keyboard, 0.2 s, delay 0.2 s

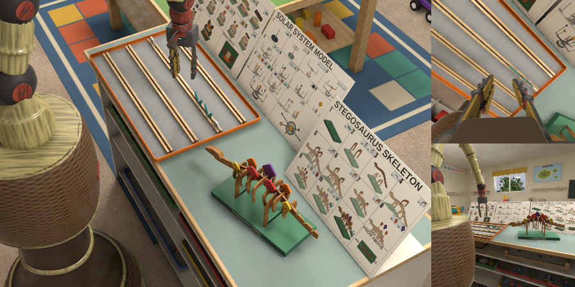R -112 1313 1520, 0 100 -2, 95 0 -31, 46. Camera 1466, -1 74 67, 100 1 0

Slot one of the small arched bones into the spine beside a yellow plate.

> a18 f8 w45 e7
